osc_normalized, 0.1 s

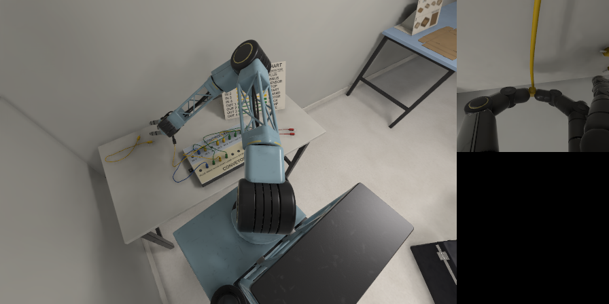R 819 -16 61, 67 -16 -73, 33 94 9, 6, tips 0 -17 156, 30 115 165, 0 12 159, -30 104 172. Base. Head -37 58. Camera -4 162 971, 42 -32 -85, -60 -80 0

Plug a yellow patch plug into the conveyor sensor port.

[-0.056, -0.034, 0.153, 0.019, 0.035, 0.056, 1.00, 0.000, 0.006, -0.006, 0.000, -0.015, 0.004, 0.000, -0.012, -0.013, 0.000, -0.021, 0.004, 0.000, 0.000, 0.000, 0.000, 0.000]
